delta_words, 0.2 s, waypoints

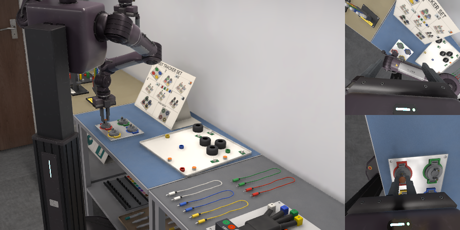R -348 913 2146, 0 100 0, 86 0 51, 18. L -228 470 2222, 0 100 0, 91 0 -41, 110. Base. Camera 971, 0 38 92, 100 0 0

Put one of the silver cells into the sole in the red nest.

R down 15 away 1 tipaway 0 close 18 L right 0 tipaway 0 B499500500
